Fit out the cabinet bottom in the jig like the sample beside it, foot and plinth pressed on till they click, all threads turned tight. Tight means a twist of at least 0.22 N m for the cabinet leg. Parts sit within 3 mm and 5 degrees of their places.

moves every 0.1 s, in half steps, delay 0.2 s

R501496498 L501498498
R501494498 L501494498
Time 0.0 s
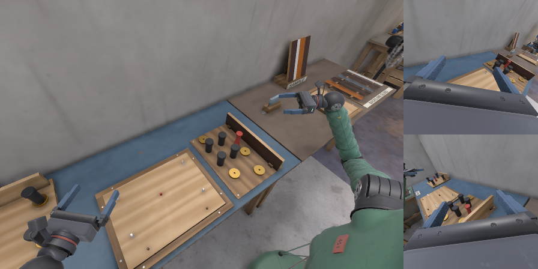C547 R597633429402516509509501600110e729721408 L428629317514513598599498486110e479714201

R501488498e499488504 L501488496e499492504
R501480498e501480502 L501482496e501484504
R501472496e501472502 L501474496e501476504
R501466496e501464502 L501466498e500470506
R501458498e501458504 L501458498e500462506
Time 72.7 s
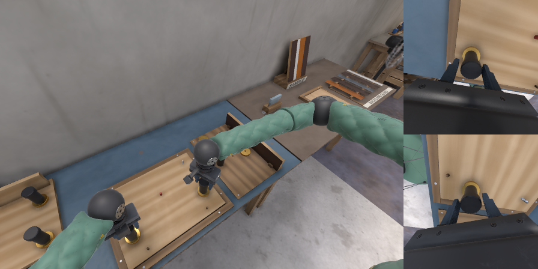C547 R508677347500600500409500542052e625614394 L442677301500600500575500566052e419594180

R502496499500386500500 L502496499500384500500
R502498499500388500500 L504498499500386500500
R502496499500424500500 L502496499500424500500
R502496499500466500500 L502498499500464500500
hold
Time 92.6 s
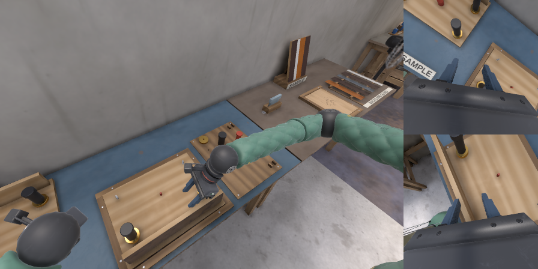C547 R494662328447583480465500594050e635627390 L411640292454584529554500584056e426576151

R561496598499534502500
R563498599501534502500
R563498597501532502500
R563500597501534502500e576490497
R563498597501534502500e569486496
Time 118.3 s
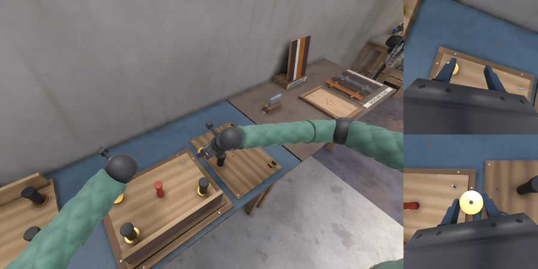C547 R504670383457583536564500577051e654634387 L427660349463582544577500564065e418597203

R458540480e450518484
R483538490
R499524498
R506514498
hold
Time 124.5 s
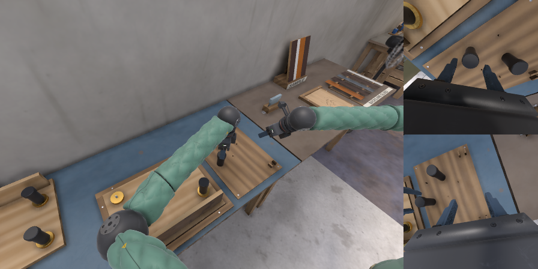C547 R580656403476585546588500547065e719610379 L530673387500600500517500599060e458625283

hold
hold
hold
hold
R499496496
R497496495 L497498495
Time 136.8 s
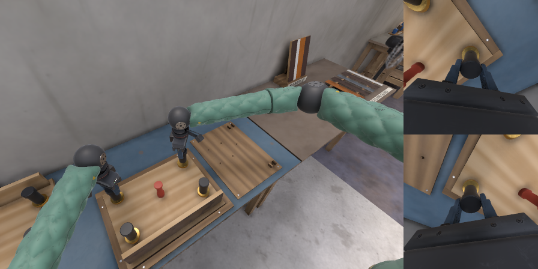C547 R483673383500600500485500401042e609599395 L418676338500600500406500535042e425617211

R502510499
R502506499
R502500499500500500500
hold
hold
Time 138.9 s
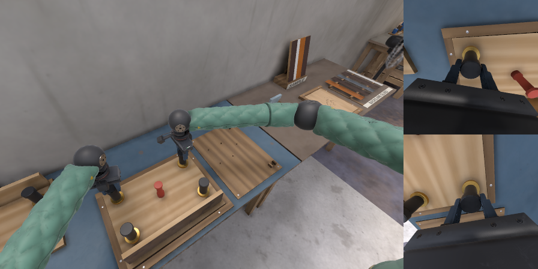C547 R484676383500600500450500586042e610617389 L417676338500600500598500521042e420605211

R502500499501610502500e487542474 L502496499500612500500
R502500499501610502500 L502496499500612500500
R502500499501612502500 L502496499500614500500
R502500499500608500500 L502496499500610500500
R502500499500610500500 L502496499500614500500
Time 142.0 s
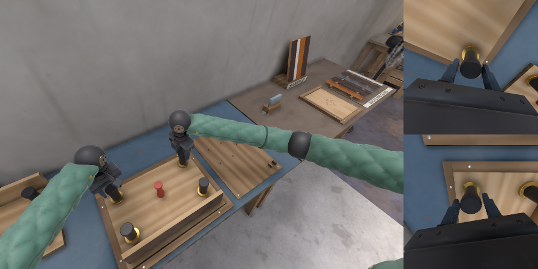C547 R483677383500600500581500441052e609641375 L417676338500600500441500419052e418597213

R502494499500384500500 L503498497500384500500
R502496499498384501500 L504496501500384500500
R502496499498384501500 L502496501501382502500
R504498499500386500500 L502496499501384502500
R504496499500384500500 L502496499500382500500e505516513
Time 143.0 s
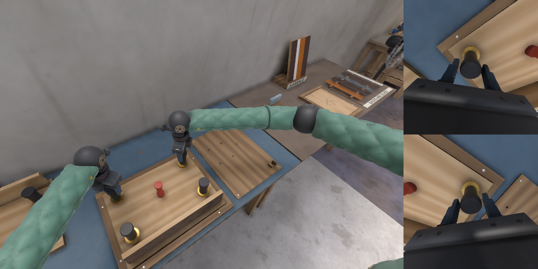C547 R483677383500600500510500600052e610618388 L417677338500600500600500492052e420604211

R504496499500384500500 L501496498500384500500
R502496499498386501500 L502496499500386500500
R502496499498386501500 L504498499500384500500e509522518
R502496499500386500500 L502496499500384500500
R504496499500384500500 L502496499500382500500
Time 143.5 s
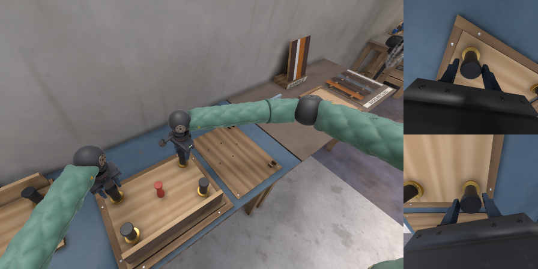C547 R483677383500600500419500559052e610611392 L417676338500600500557500582052e422609211

R503496497500386500500 L504496499500384500500
R502496499500410500500 L504496499500408500500
R502498499500452500500 L504496499500452500500
hold
hold
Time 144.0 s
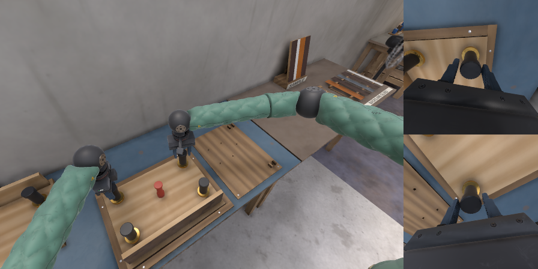C547 R483677383500600501405500467052e609603394 L417676338500600500463500593052e423613210

hold
R504496499500500500483 L502496499500502500483
hold
hold
hold
hold
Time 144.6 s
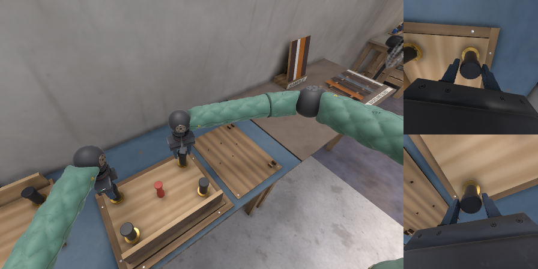C547 R483677383500600500408500461043e609603394 L417676338500600500458500591043e423613211

hold
R502496499500526500504e487520489 L504496499500524500504
R502496499500570500500 L504496499501568502500
R502496499501600502500 L504496499501602502500e495484520
R502496499501612502500 L504496499500614500500
R502496499501612502500 L504496499500614500500
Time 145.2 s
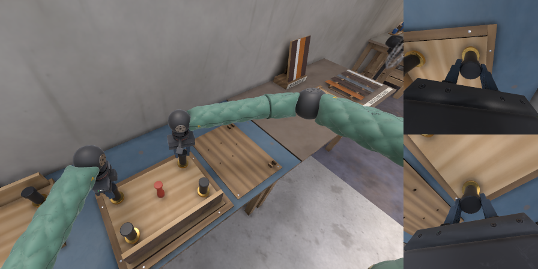C547 R483677383501600500401501483042e609606393 L417676338500600500479500598042e423612211

R502496499501612502500 L504496499500616500500
R502496499501614502500 L504496499500616500500
R502496499501616502500 L504496499500618500500
R502496499501612502500 L504496499500614500500
R502496499501614502500e488540478 L501496498500616500500
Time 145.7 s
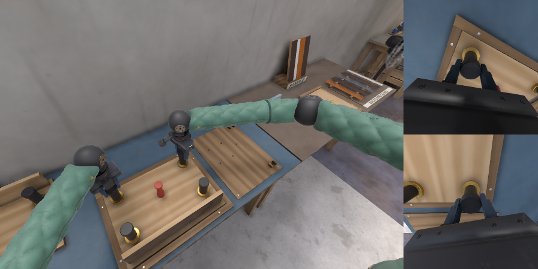C547 R483677383501600500434500575042e610612391 L417677338500600500574500567042e421607211

R502496499501616502500 L501496498500618500500
R502496499502616501500 L501496498500616500500
R502496499502616501500 L501496498500616500500
R502496499502612499500 L501496498500614500500
R502496499502614499500 L502496499500618500500e497488521
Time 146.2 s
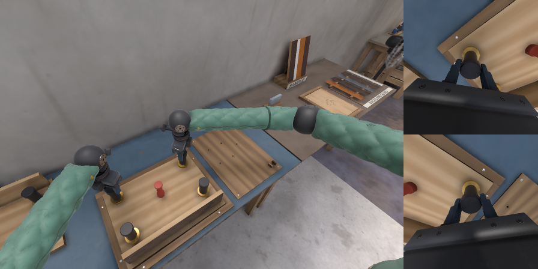C547 R483677383500600500531500595042e611621387 L418677338500600500595500469042e420603212

R502496499500612500500 L502496499500616500500
R502496499500616500500e484544469 L502496499500618500500
R502496499500612500500 L502496499500614500500
R502496499500612500500 L502496499500614500500
R502496499500614500500 L500496500500616500500
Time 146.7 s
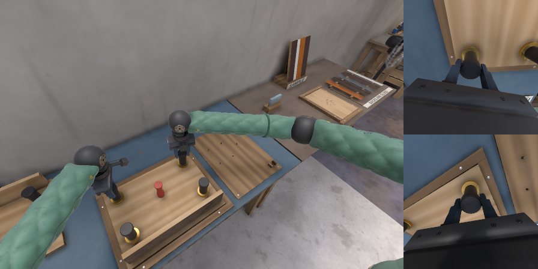C547 R483677383500600500598500522042e610631382 L418677338500600500520500402042e419599212

R502496499500616500500 L500496500500618500500
R502496499500614500500e477544459 L500496500501616502500
R502496499500614500500 L502496499501616502500
R502496499501612502500 L502496499500614500500
R502496499501590502500 L502496499500592500500
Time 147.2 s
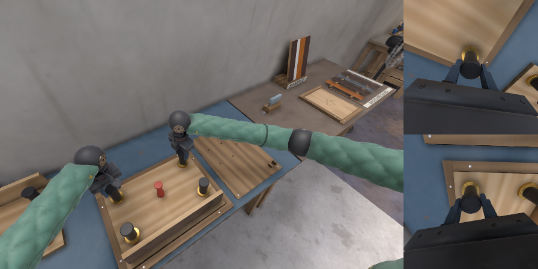C547 R483677383501600500569500427042e608642374 L418677338500600500425500434042e418597213

R502496499499546502500 L502496499500548500500
hold
hold
hold
R504496499500500500510 L502496501502498499510
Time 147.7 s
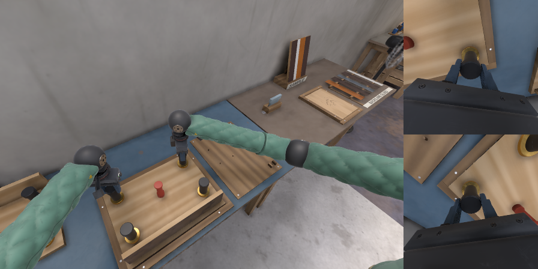C547 R483677383500600500515500401042e607649368 L417677338500600500400500490042e418595213

hold
L502496499500500500500
hold
R502498499500474500500 L504496499500474500500
R502498499500430500500 L504496499500430500500e503508518
R502496499500398500500 L504496499500398500500
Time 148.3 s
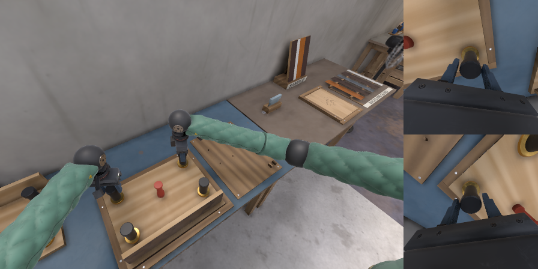C547 R483677383500600500515500401052e607649368 L417677338500600500401500490052e418595213

R504496499500386500500 L502496499500386500500
R504496499500386500500 L502496499500384500500
R502496499498386501500e494460524 L504496499501384502500
R502496499498386501500 L504496499501386502500
R503496497498386501500 L504498499500386500500
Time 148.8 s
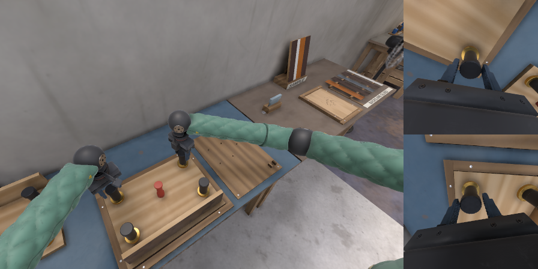C547 R483677383501600501584500446052e609639377 L417677338500600500442500418052e418597213

R504496499500384500500 L502496499500382500500
R504498499500386500500 L502496499500386500500
R502496499500386500500 L502496499500386500500e505516513
R502496499498388501500 L504496499500386500500
R504496499498386501500 L504494499501384502500
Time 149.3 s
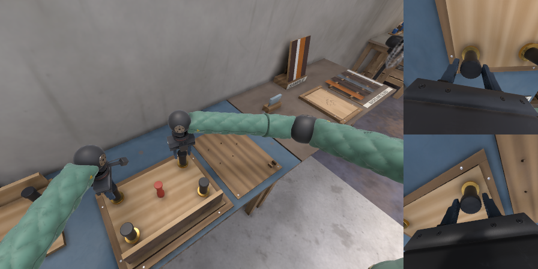C547 R483677383501600501589499545052e610628384 L417677338500600500542500409052e419601212

R504496499498384501500 L504496499501384502500
R502496499500384500500e485474506 L502498499500384500500
R502496499501388502500 L502496499500386500500
R502496499500386500500 L502496499500386500500
R502494499500384500500 L504496499500384500500
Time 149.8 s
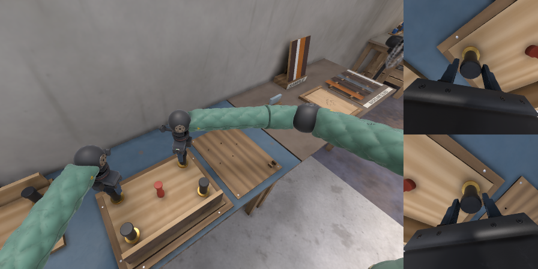C547 R483677383501600500506500600052e610618389 L417677338500600500600500491052e420604212

R502496499498384501500 L504498499500382500500e506518515
R504496499498384501500 L502496499501382502500
R504498499500386500500 L502496499501384502500
R502496499500386500500 L504496499500386500500
R504498499500386500500 L502496499500386500500
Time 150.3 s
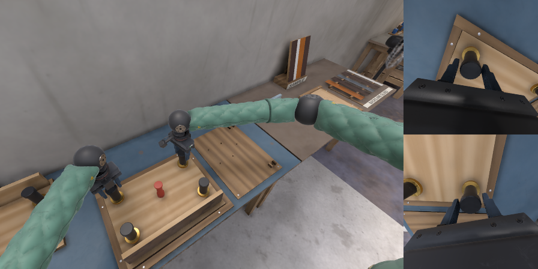C547 R483677383500600500417500555052e610610392 L417677338500600500557500582052e421608211

R502496499500384500500 L502496499500384500500
R502496499500410500500 L504496499500408500500
R501496498500456500500 L504496499500456500500
hold
L502496499500498500500
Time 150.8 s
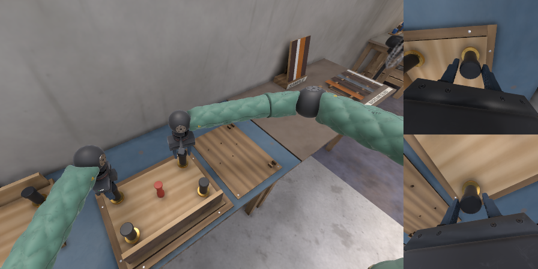C547 R483677383500600500407500462052e609603394 L417677338500600500463500593052e423613211

hold
hold
R504496499500500500483 L504496499500502500483
hold
hold
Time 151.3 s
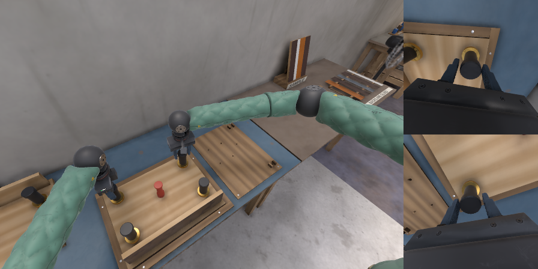C547 R483677383500600500410500457052e609603394 L417677338500600500458500591052e423613211

hold
L502496499
hold
R502496499500524500504 L502496499501524502500
R502496499500570500500 L502496499501568502500
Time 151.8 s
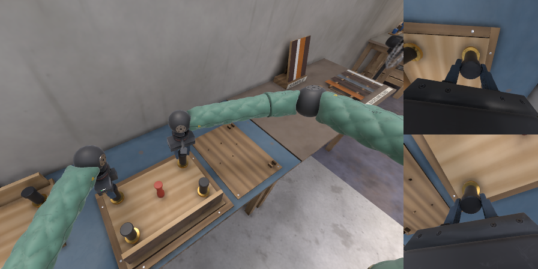C547 R483677383500600500410500457042e609603394 L417677338500600500459500591042e423613211

R502498499500602500500e490534484 L502496499501602502500
R502498499500614500500 L502496499501616502500
R502498499500612500500 L502496499500614500500
R502496499501614502500 L502496499500616500500
R502496499501618502500 L502496499500618500500e496484518
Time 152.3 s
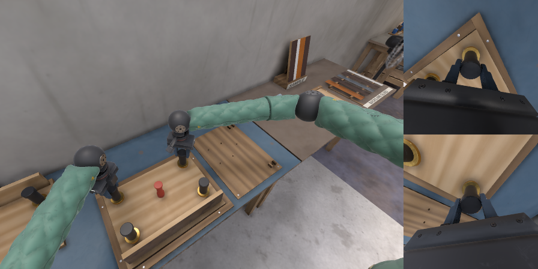C547 R483677383501600500404500528042e609607392 L417677338500600500530500596042e422610211

R502496499501616502500 L502496499500618500500
R504496499501614502500 L502496499500616500500
R504496499501614502500e491542480 L502496499500616500500
R502496499501614502500 L502496499502614499500
R504496499501616502500 L502496499502616499500
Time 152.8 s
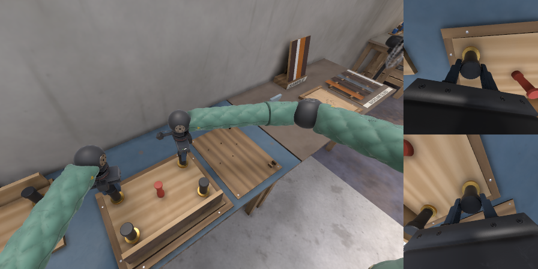C547 R483677383501600500476500597042e610614390 L417677338500600500598500521042e421605212

R504496499501618502500 L502496499500618500500
R504496499500614500500 L502496499500616500500
R504496499500614500500 L502496499500614500500
R504496499500614500500 L502496499500616500500
R502496499500616500500e482542470 L502496499500616500500e499490519
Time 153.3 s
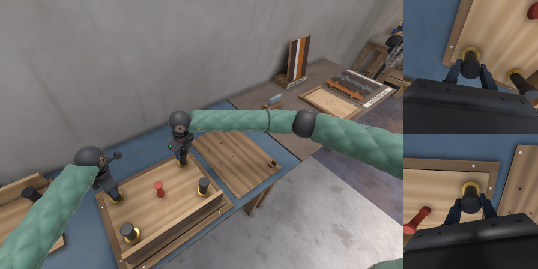C547 R483677383500600500572500570042e611624386 L417677338500600500567500426042e420602212

R502496499500614500500 L502496499500614500500
R502496499500612500500 L502496499500614500500
R502496499500612500500 L502496499500614500500
R502496499500616500500 L502496499500618500500
R502496499498616501500 L502496499500616500500
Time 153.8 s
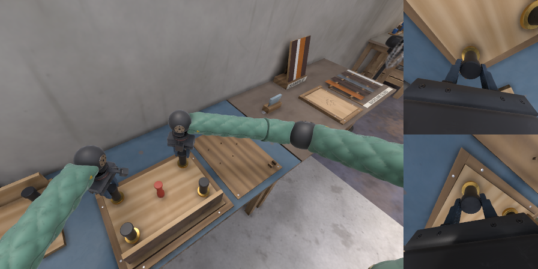C547 R483677383500600501596500474042e610634380 L417677338500600500469500405042e419598212

R502496499498616501500e476546457 L502496499500618500500
R502496499500616500500 L502496499500616500500
R502496499500590500500 L502496499500592500500
R502496499501546502500 L502496499500546500500
hold
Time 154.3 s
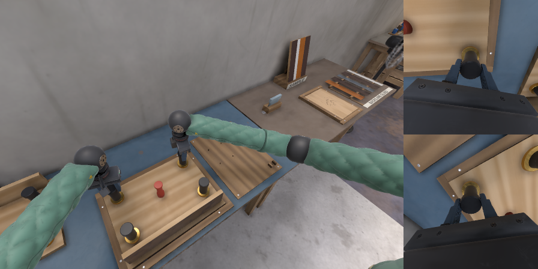C547 R483677383501600500527500404042e607646371 L417677338500600500402500478042e418596213

L502496499500502500500
R502496499500500500500
hold
hold
R502496499500500500510 L502496499500498500510
hold
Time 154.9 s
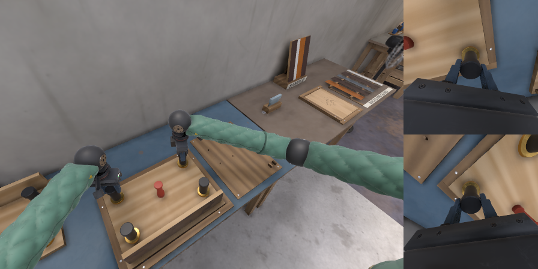C547 R483677383500600500516500401042e607648369 L417677338500600500400500490042e418595213

hold
hold
R503498497500474500500 L504496499500476500500e502502514
R503498497500430500500 L504494499500432500500
R504496499500396500500 L504494499501396502500
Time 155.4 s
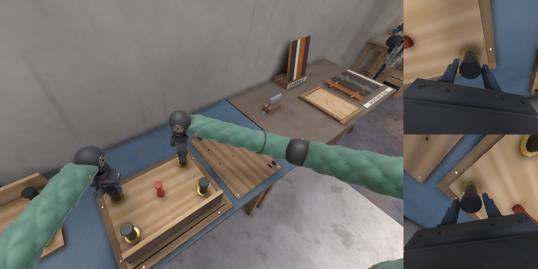C547 R483677383500600500515500401052e607648369 L417677338500600500401500490052e418595213

R504496501500386500500 L504496499501386502500
R502496499498384501500 L504498499500384500500
R502496499498386501500e494460524 L502498499500386500500
R502496499500388500500 L502496499500386500500
R502496499501386502500 L504496499500384500500
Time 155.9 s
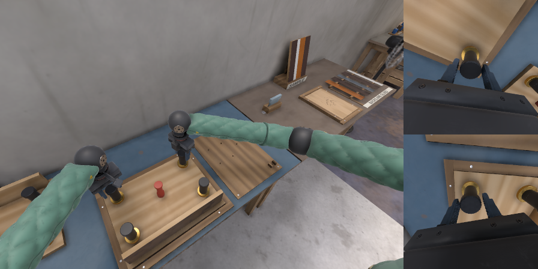C547 R483677383501600500585500447052e609638377 L417677338500600500442500418052e418597213

R504494499498386501500 L504496499500386500500
R504496499498384501500 L502496499501384502500e505514513
R502496499500386500500 L502496499501384502500
R502496499500386500500 L504496499500384500500
R504498499500384500500e486472510 L504498499502382499500
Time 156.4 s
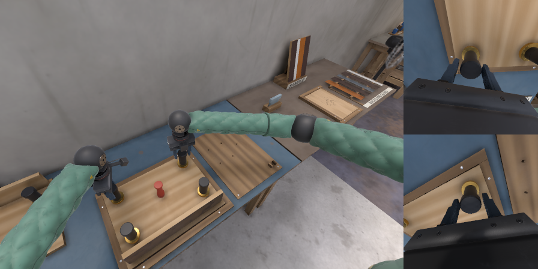C547 R483677383500600500589500546052e610627384 L417677338500600500541500409052e419600212

R504496499498384501500 L502496499500384500500
R502496499498386501500 L503496497500386500500
R502494499500384500500 L502494499500384500500
R504496499500386500500 L502496499501384502500e506516515
R504496499500388500500 L502496499500386500500
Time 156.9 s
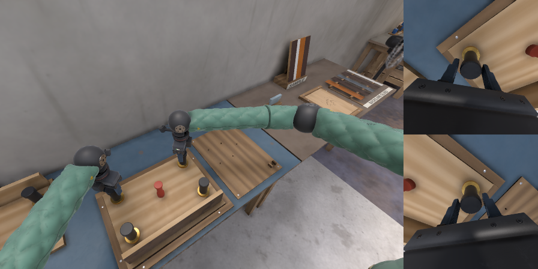C547 R483677383500600500505500600052e610618389 L417677338500600500600500491052e420604211

R502496499498386501500 L504496499500384500500
R502498499498384501500 L504496499500384500500
R502496499500382500500 L504496499500382500500
R504496499500384500500e484484500 L502496499500384500500
R501496498500386500500 L502496499498386501500
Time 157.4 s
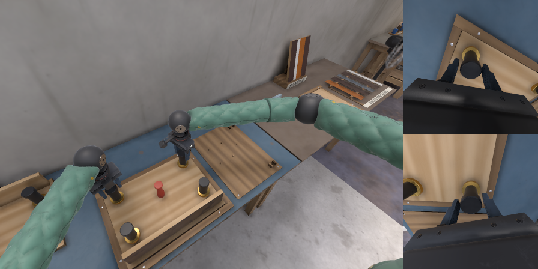C547 R483677383500600500417500555052e610609392 L418677338500600500558500582052e421608211

R502498499498386501500 L502498499498384501500
R502496499500410500500 L504496499500410500500
R504496499500454500500 L504496499500454500500
hold
hold
